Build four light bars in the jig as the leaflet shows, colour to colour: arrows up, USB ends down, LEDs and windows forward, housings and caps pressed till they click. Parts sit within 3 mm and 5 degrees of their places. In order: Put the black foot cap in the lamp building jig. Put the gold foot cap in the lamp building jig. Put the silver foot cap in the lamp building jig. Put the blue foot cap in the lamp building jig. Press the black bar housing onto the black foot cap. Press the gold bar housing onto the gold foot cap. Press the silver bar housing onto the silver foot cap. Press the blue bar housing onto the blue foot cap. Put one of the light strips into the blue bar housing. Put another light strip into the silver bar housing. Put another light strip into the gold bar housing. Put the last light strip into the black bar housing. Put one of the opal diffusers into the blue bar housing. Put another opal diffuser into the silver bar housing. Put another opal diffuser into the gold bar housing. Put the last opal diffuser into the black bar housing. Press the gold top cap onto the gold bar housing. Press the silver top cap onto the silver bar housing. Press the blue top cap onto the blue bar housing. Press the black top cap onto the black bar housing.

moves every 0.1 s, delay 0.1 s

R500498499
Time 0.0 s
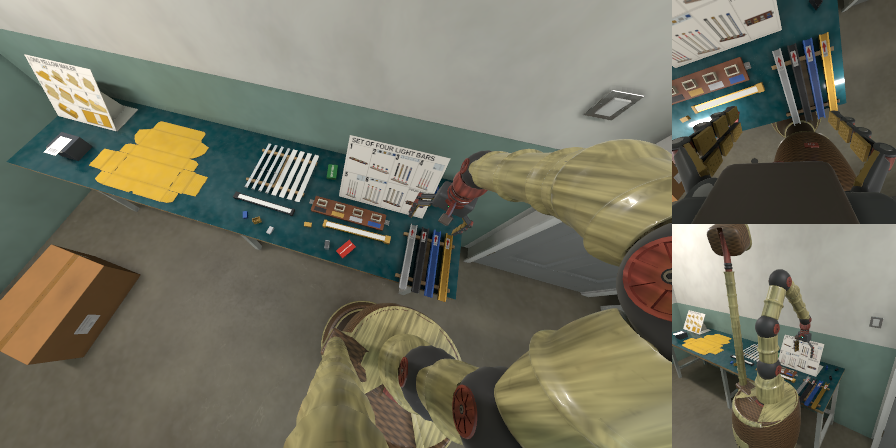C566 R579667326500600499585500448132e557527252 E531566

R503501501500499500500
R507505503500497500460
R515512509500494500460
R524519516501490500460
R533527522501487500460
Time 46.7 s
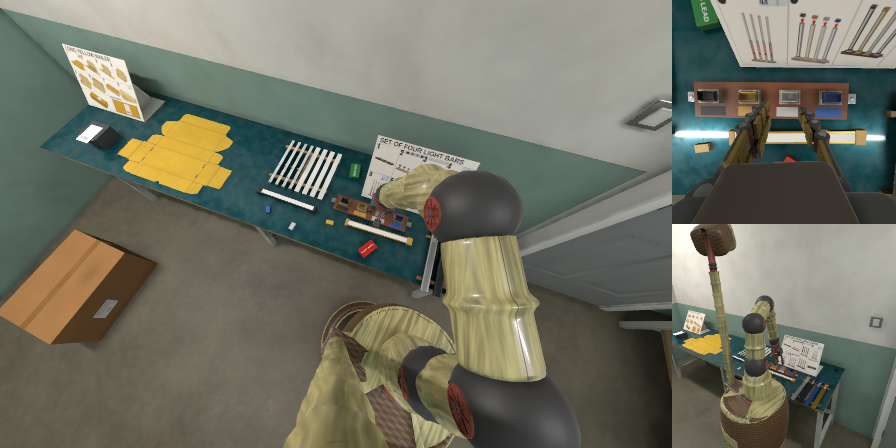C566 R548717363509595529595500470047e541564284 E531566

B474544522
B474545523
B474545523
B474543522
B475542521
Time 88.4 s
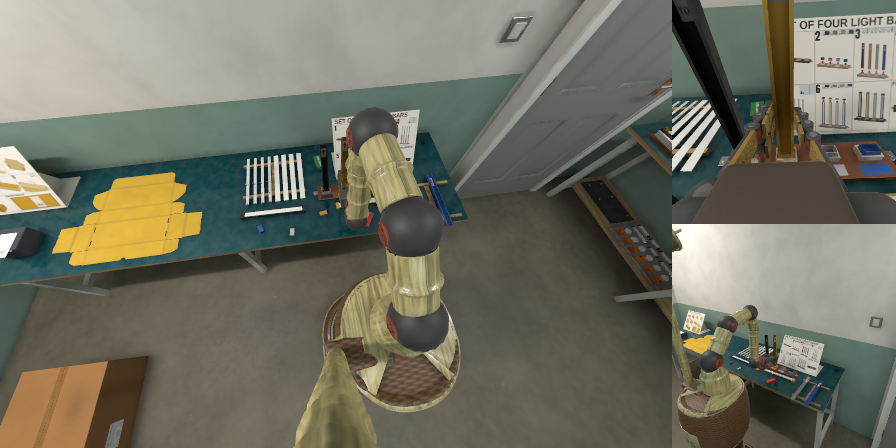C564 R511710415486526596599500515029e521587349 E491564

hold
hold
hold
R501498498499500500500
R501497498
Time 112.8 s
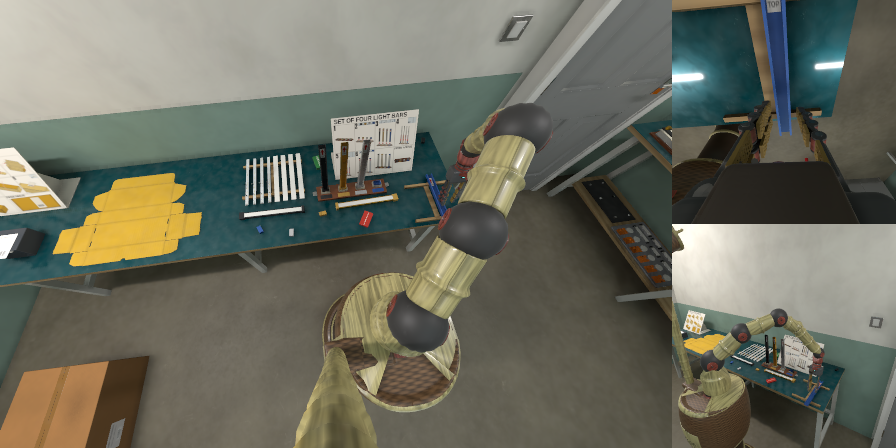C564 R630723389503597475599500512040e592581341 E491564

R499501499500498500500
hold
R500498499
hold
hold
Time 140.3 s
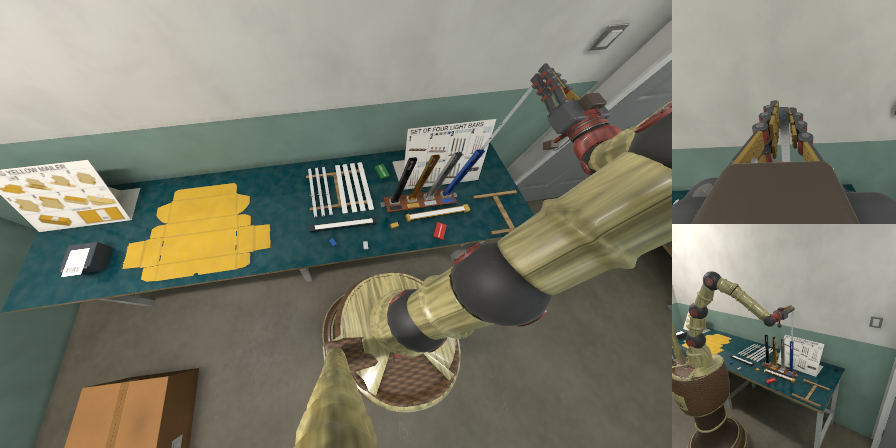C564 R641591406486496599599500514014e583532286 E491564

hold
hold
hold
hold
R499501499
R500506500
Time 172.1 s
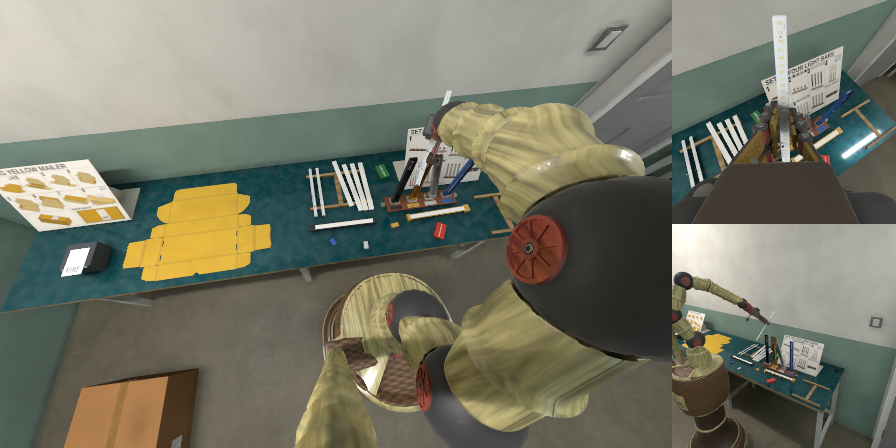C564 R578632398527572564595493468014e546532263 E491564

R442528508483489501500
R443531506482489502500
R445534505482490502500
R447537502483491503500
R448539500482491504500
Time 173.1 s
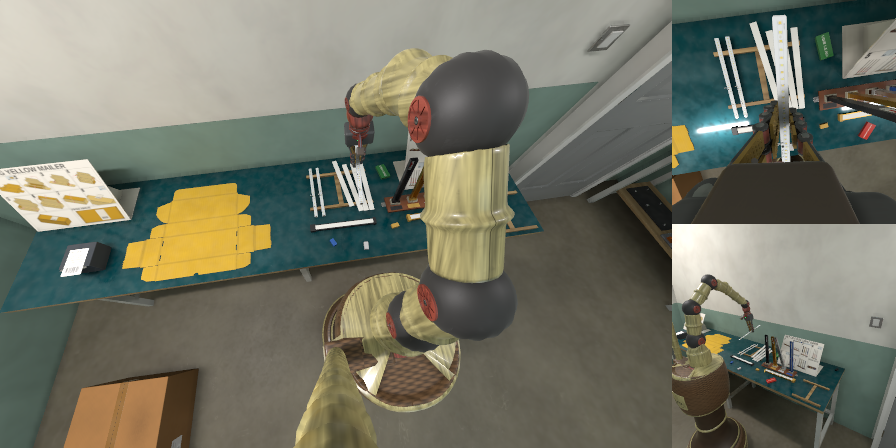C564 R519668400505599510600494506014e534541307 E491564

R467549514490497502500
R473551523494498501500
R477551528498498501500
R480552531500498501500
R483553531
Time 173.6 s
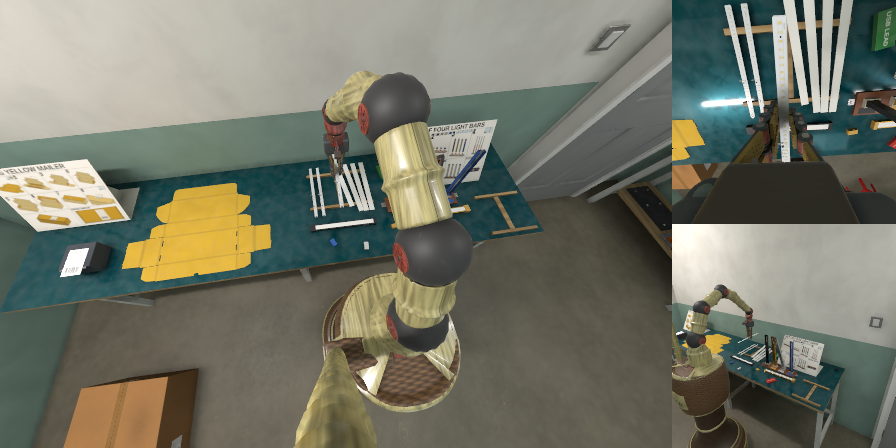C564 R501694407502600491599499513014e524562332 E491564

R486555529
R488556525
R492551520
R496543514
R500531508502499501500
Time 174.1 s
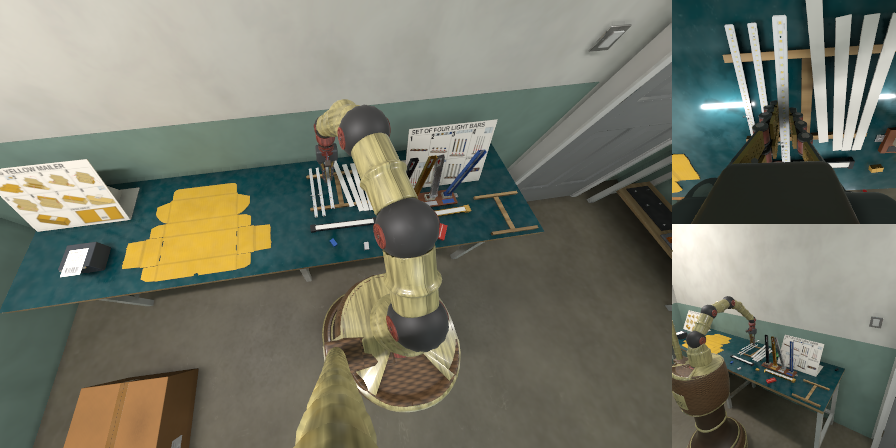C564 R492722421502600491599499514014e516587348 E491564

R503519503502498500500
R504509501502498500500
R503503501501499500500
hold
hold
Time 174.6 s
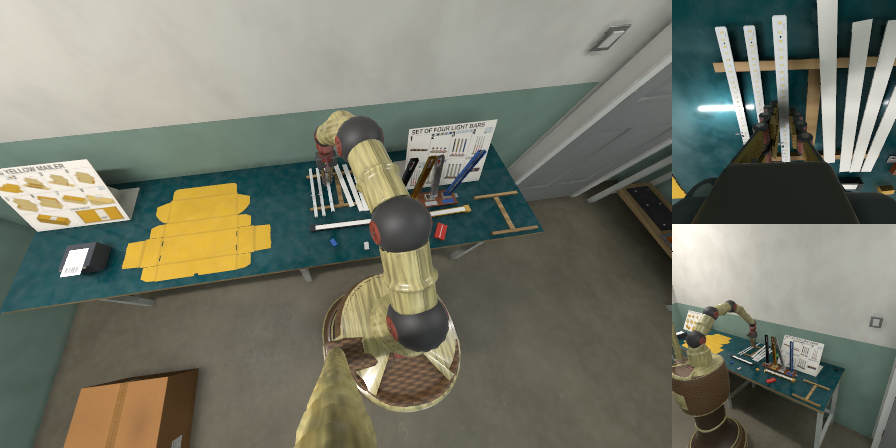C564 R491732423502600493599499516014e515595351 E491564

hold
hold
hold
R503498499
hold
hold
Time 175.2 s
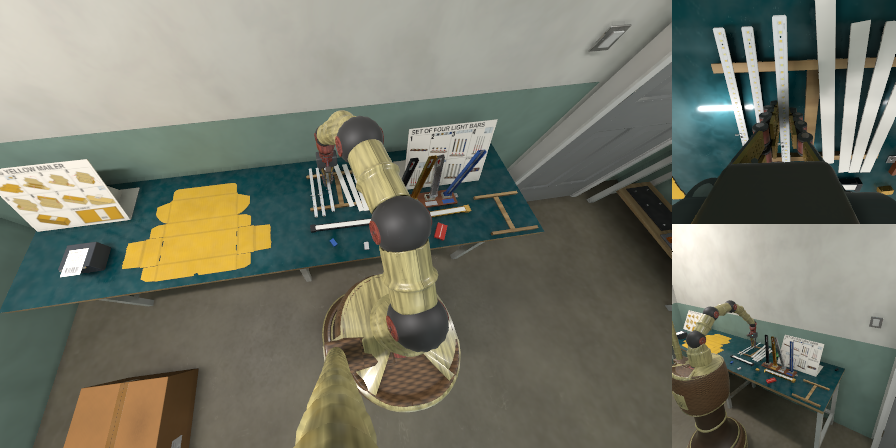C564 R492732423502600493599499516014e516595351 E491564

hold
R501499499501500500500
R501501499503500501500
R501503499504500501500
R502503499
R501504498
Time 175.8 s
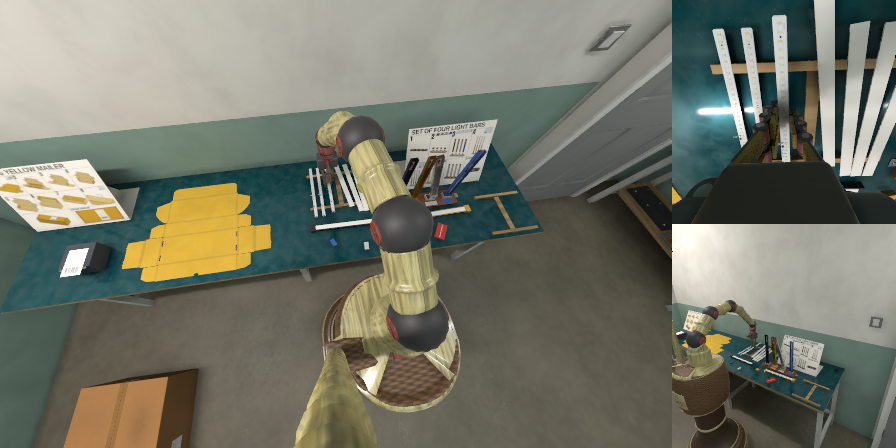C564 R492733423501600496599499516014e516594350 E491564

R501505499
R501505499
R501504499
R501503498
R501502498
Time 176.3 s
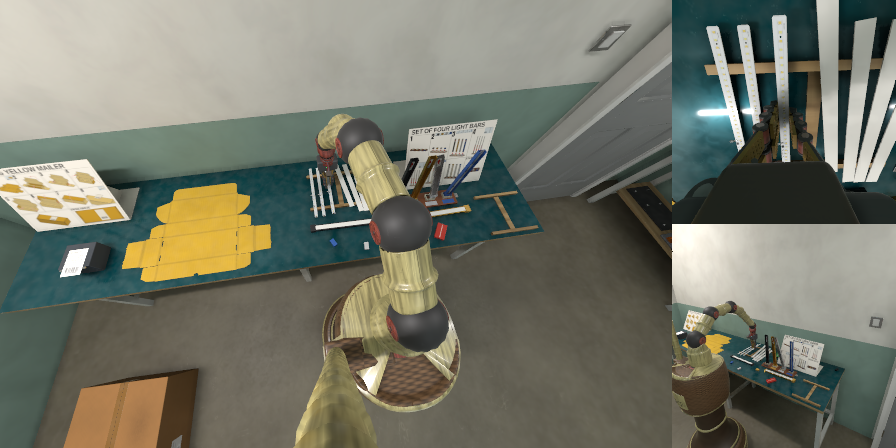C564 R492736423501600496599499516014e516596351 E491564

R501502499
R501502500
hold
hold
hold
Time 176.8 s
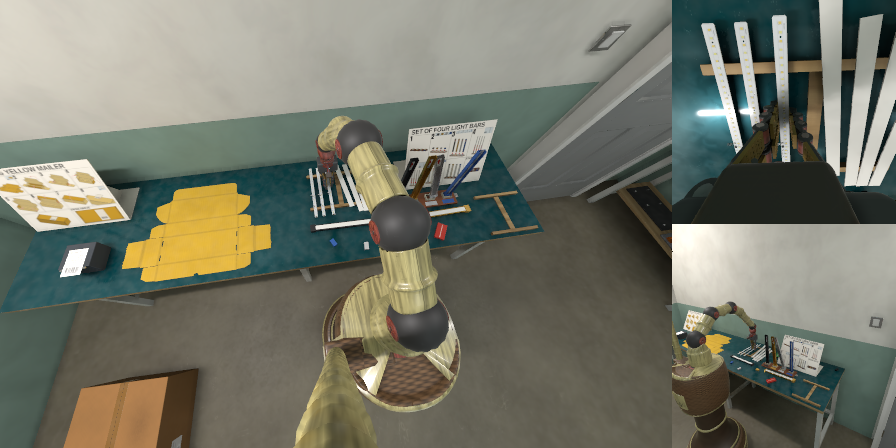C564 R492738423501600496599499516014e515598351 E491564

hold
R501498499500500500512
hold
hold
hold
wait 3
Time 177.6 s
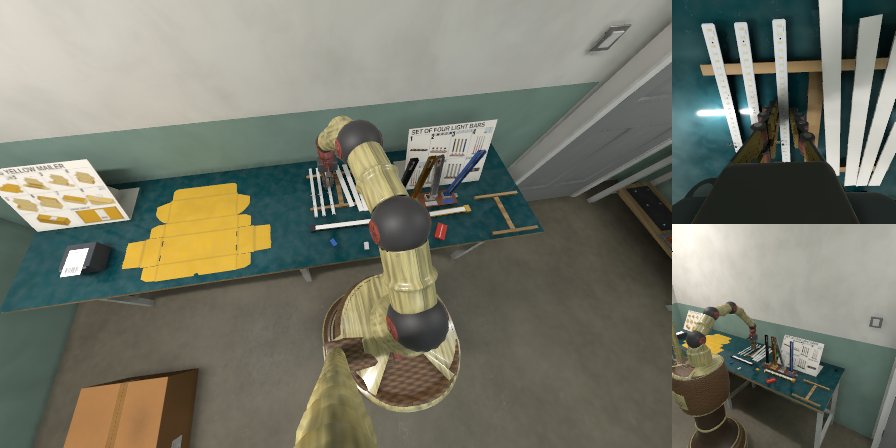C564 R492738423501600496599499516021e515598351 E491564

hold
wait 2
R501495499
R501490499
R502484498
R504479496501500500518
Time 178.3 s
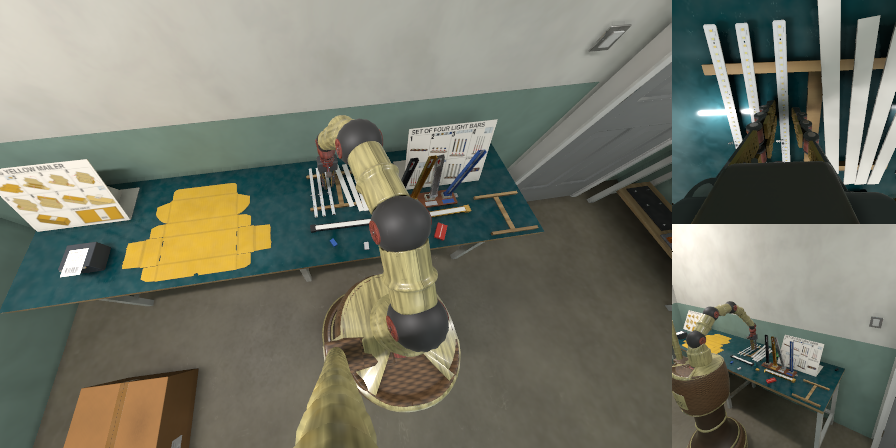C564 R492737423501600496599499516026e516596351 E491564

R511475491501501500500
R520472486500502499500
R531470479500503498500
R540471472500504498500
R547472467500505498500
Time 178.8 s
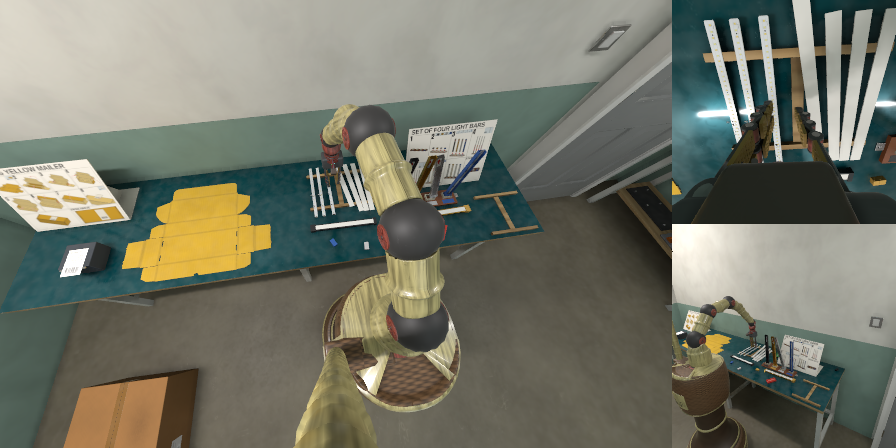C564 R500724417503600498599498513039e520582345 E491564

R550475465500506497500
R551478464500507496500
R551482462500507496500
R551485461500507497500
R551487460500508497500
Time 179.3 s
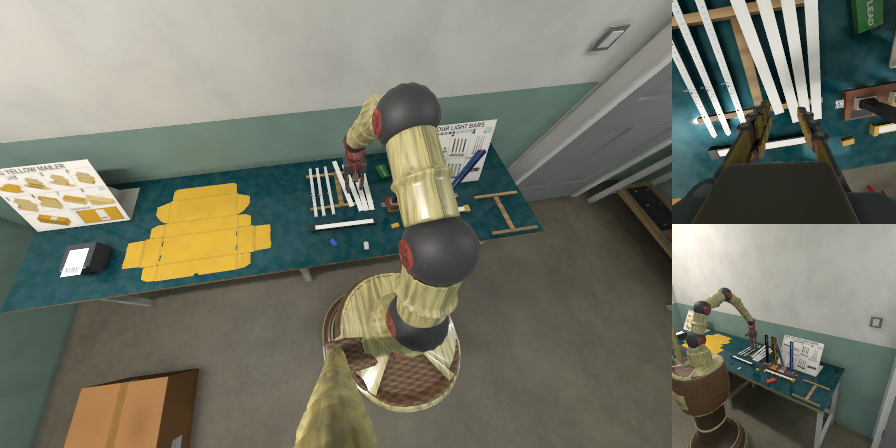C564 R525712399507600499600493502044e533563332 E491564

R552489459500509497500
R552492460500509497500
R554495465503509497500
R556498471507508497500
R559500480513507499500
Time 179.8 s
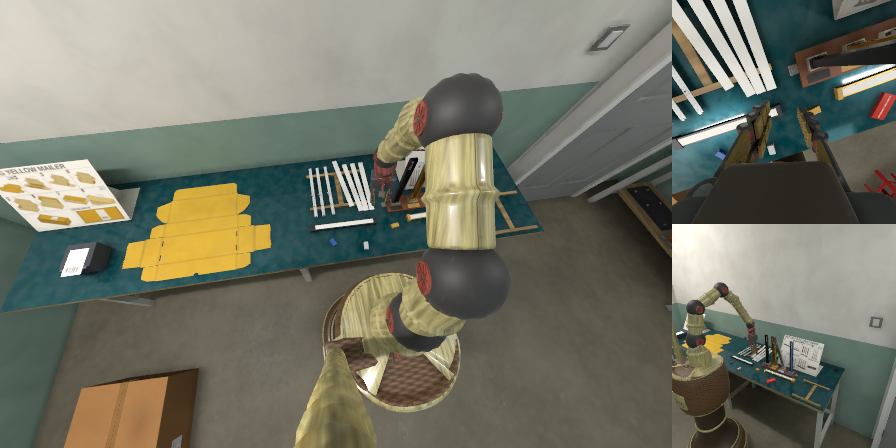C564 R552708379511599501598490486044e545553318 E491564

R561502488518506500500
R562504494523504501500
R562506499526503501500
R562506501527502501500
R562506503527500499500e546523495
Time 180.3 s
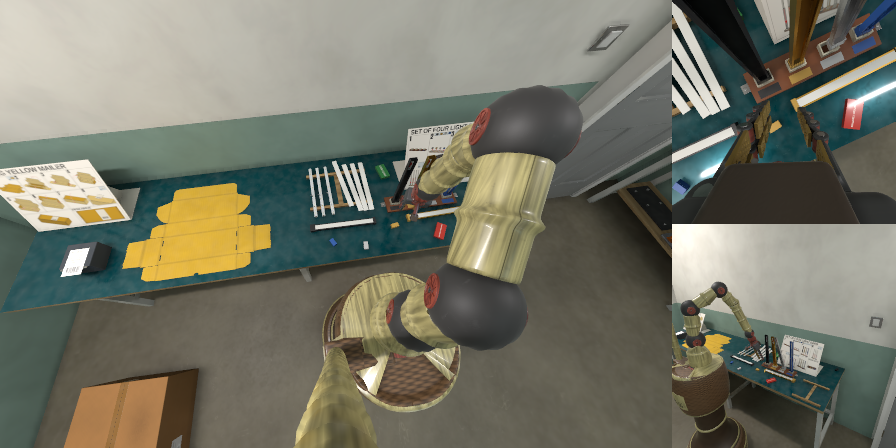C564 R583710374510593534597499474044e562550308 E491564

R560504504527497496500e550530498
R555503505527495493500
R546502506526493490500
R537501508524491487500
R526500510522489485500
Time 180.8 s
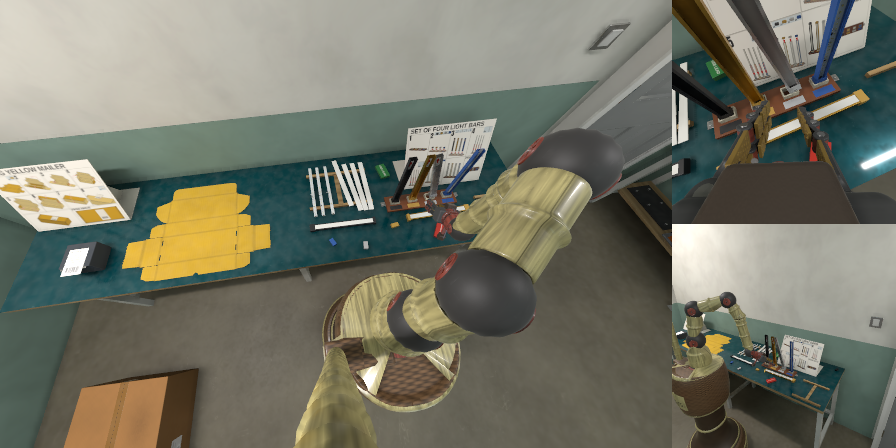C564 R611713377510566575598504483044e587566306 E491564

R516498513520488485500
R504495518518487484500
R495493522516487485500
R490493523513489487500
R488493522509492490500
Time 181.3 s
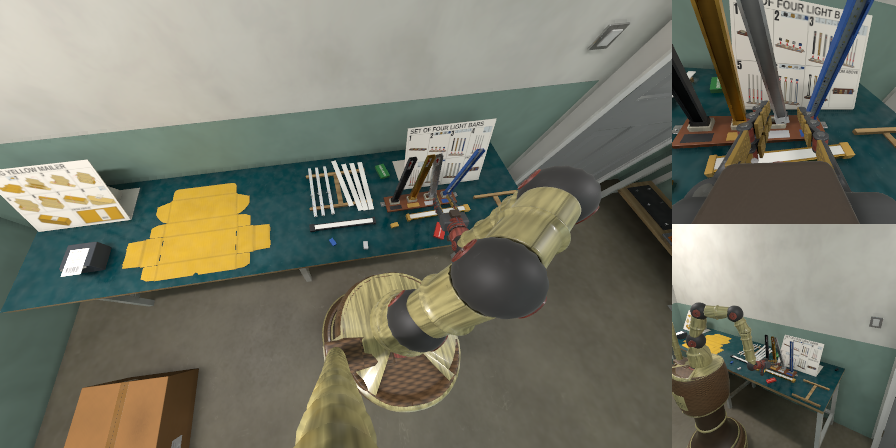C564 R618712386504534594598480503044e600585307 E491564

R491494516506494494500
R494496510503495498500
hold
R499498500500499500500
hold
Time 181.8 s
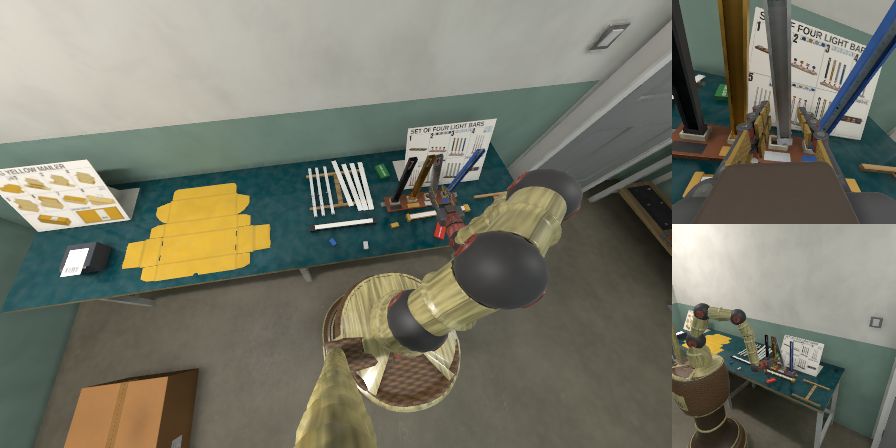C564 R614710393496525597595470511044e601591310 E491564

hold
hold
hold
R498499499
hold
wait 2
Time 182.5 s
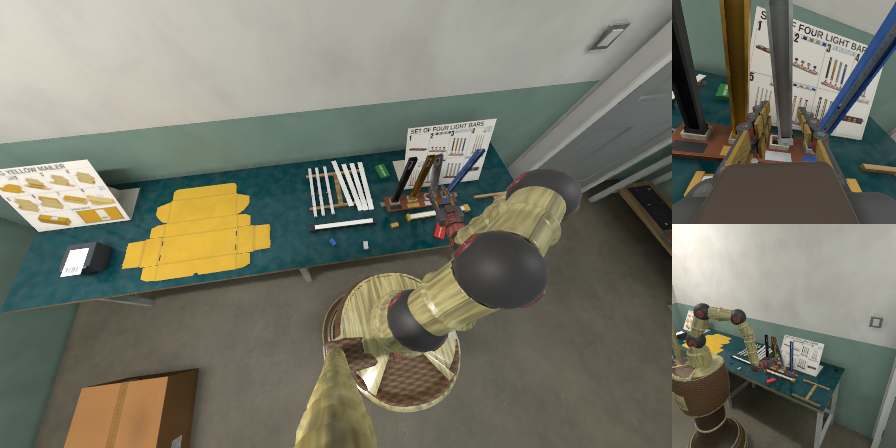C564 R614710393496525597595470512044e600591310 E491564

R499498501
R499498504
R498498508
R497498511
R497498513501500500500
R498499512
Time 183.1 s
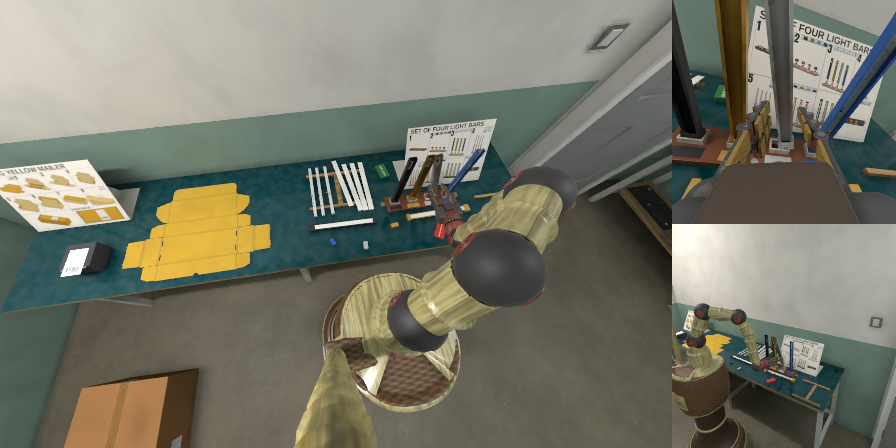C564 R613710397496525597595470512044e599591312 E491564

R498499508
R498498504
R499498501
R499498500
hold
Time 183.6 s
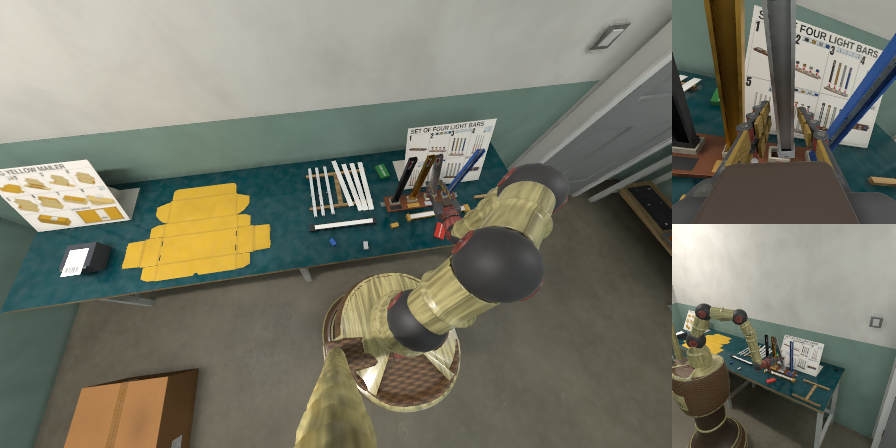C564 R613710401496524597595470511044e598592315 E491564

R499498499500500500476
hold
hold
hold
hold
hold
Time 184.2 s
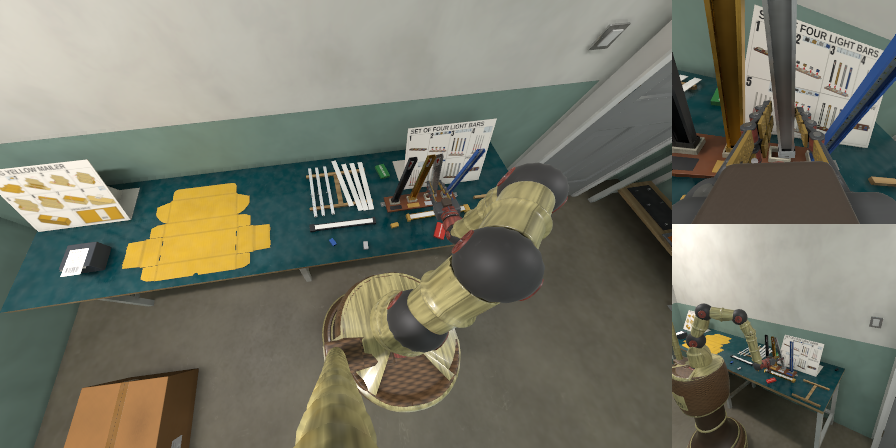C564 R613711401496524597595471511030e598592315 E491564

hold
hold
hold
hold
hold
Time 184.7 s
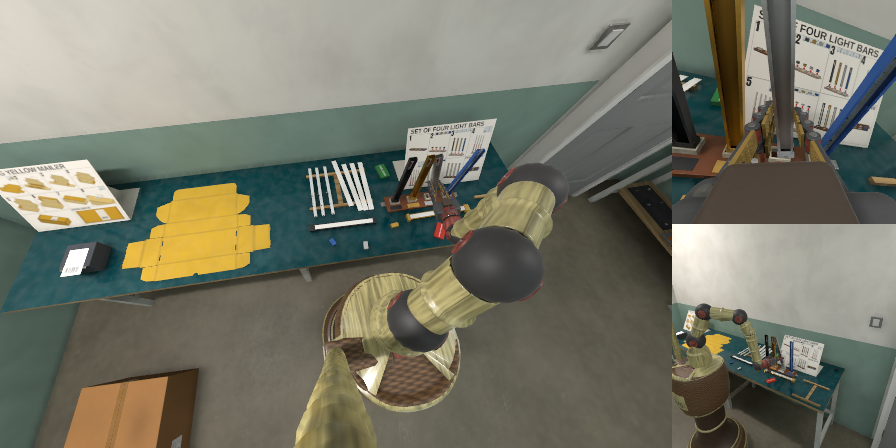C564 R613711401496524597595471511029e598592315 E491564

hold
R500497499
R501497499500500501500
R501496499500499503500
R502495499499499505500
R503493499499499505500
R503493499499499506500
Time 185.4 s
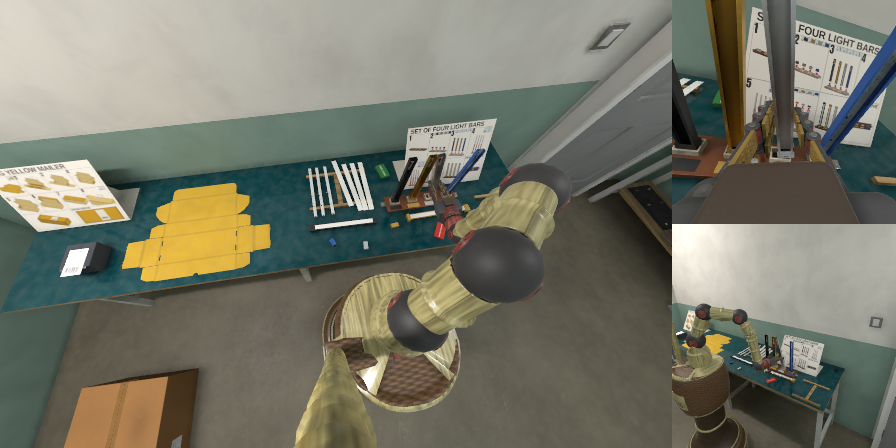C564 R614710401494525597596475512029e599591314 E491564

R502494499499499506500
R502495499499500506500
R503496500499500506500
R504497500499499506500
R504497500499499507500
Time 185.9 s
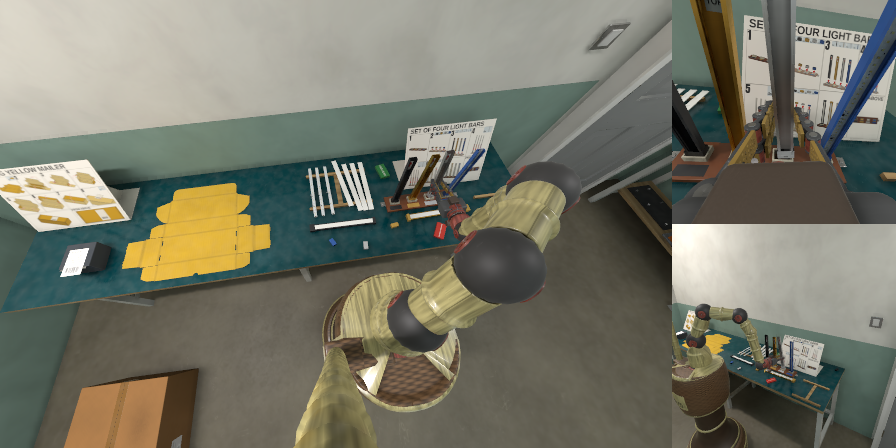C564 R615708401491526596598486513029e601589313 E491564

R503498499499499507500
R503497499499499506500
R503497499500500505500
R502498500500500503500
hold
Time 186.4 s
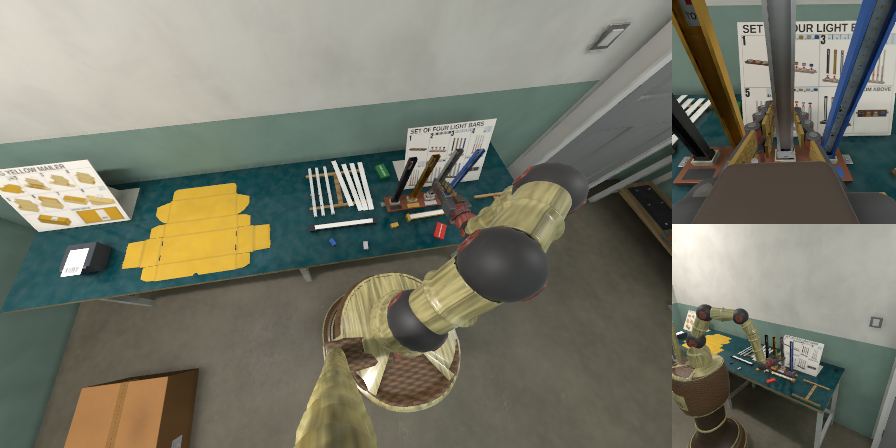C564 R618708402486526595599498515029e604590313 E491564

hold
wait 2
R499498499
R498500499
R498502499
R499502499
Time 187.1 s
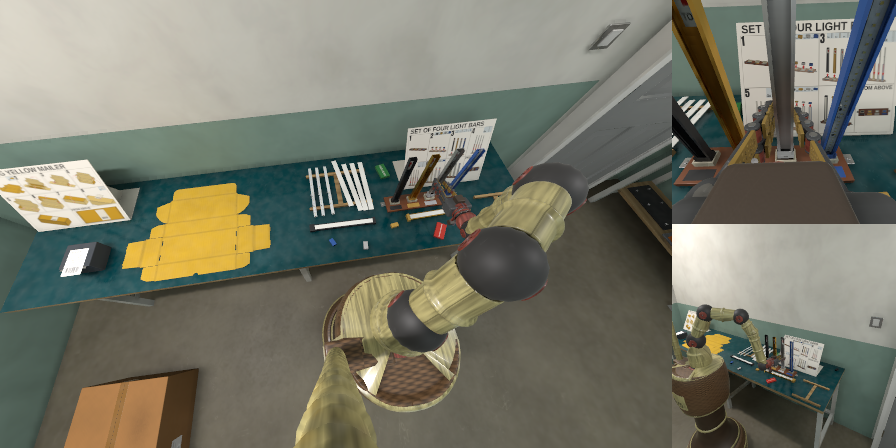C564 R617708402486527595599499515029e604591313 E491564

R499502499
R499503498
R499503498
R499503499500500501500
R499502499
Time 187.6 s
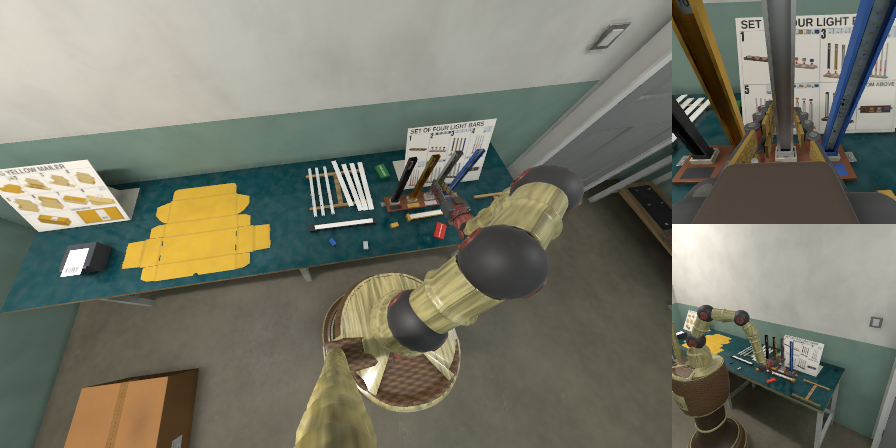C564 R617711402486526595599499515029e605593314 E491564

R499502498
R499501498
hold
R499498499500500500500
hold
hold
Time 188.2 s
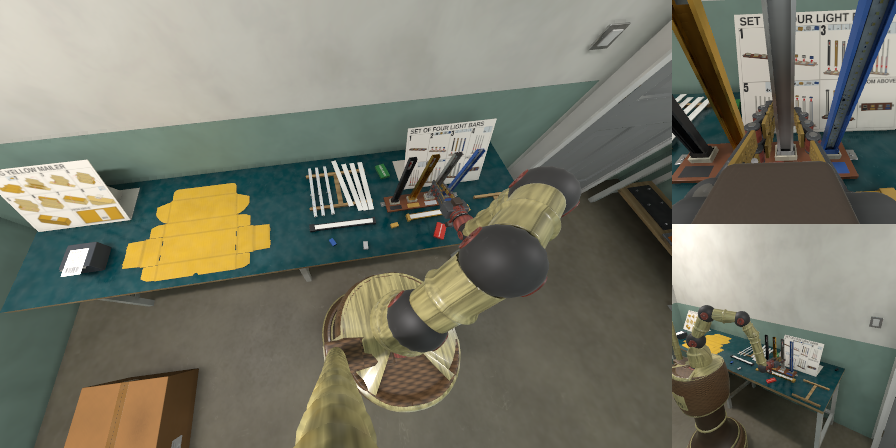C564 R618712402486526596599499515029e605594314 E491564

hold
hold
hold
R499498499500500500511
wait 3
R499498499
hold
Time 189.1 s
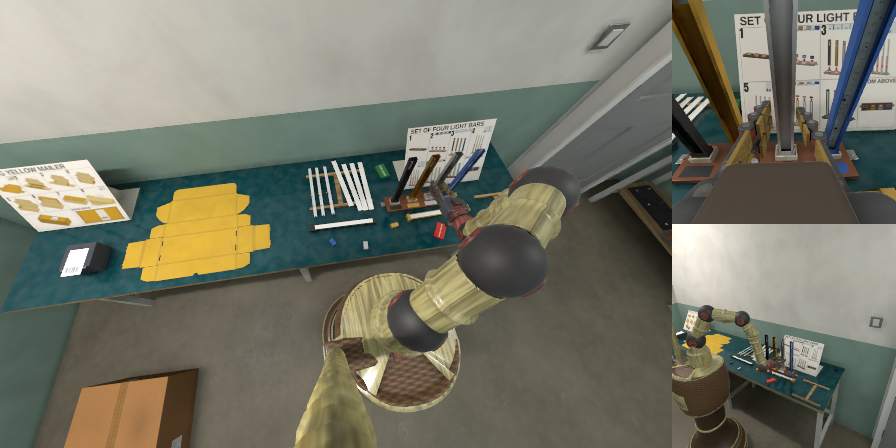C564 R617712402486526595599499515040e605594314 E491564

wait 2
R500498495
R502498491
R503498485499501501500
R504499479498502502500
R505500474495505504500
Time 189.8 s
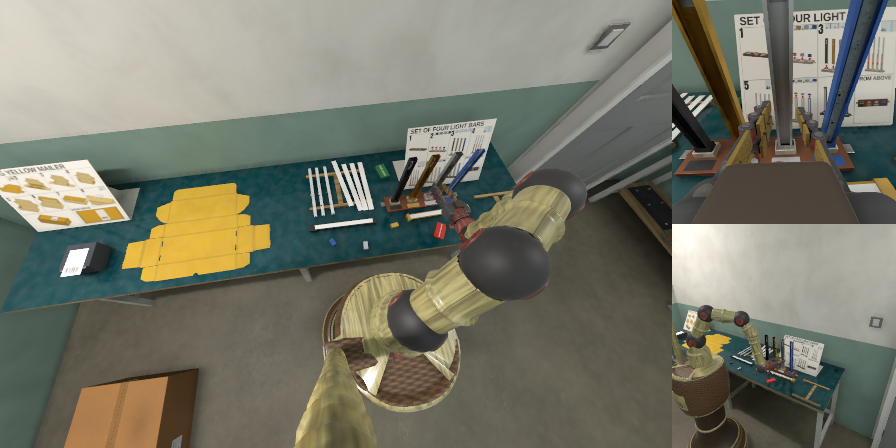C564 R618712397486527595599501514041e606593312 E491564

R506500472492508507486
R501499473488511510500
R493498475485512512500
R479497478483512513500
R466497480481511512500
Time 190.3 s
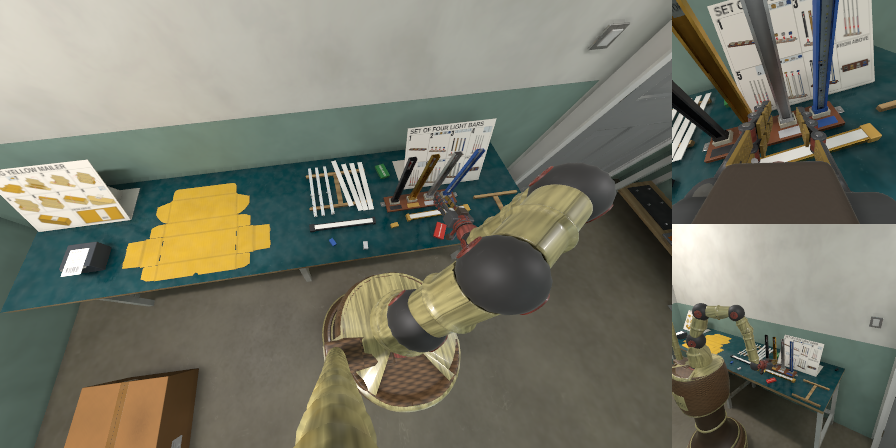C564 R618713384497544590598518495038e603582306 E491564

R453498484479507510500
R445499488478504508500
R440501493478501505500
R437502497478498502500
R437504500478496498500
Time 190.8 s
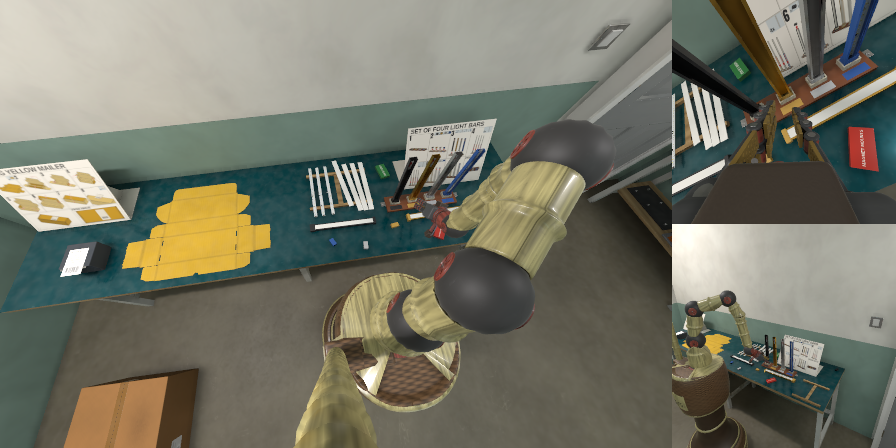C564 R592713377497575566594525476027e582562308 E491564

R439505504478494495500
R443505508478493492500
R449503512478492490500
R455501517479492488500
R460500522481492487500
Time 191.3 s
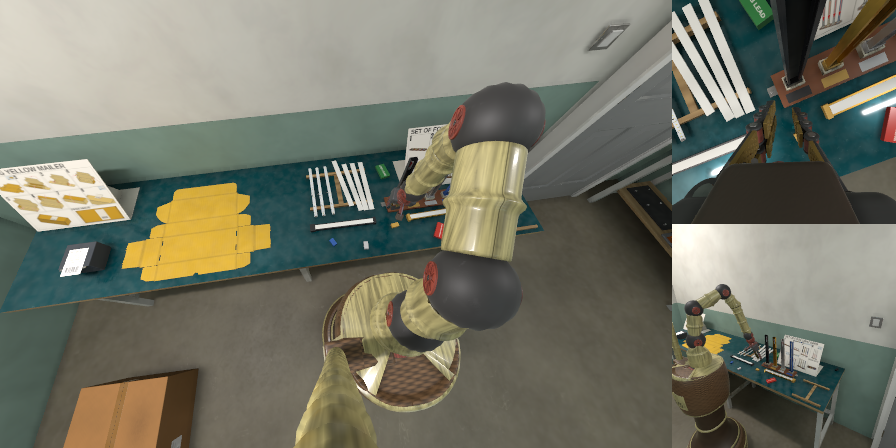C564 R564716381504595531598502480027e557554317 E491564

R462499528485492488500
R463499534488492491500
R464498540493493494500
R463498544497493497500
R463498545499493499500
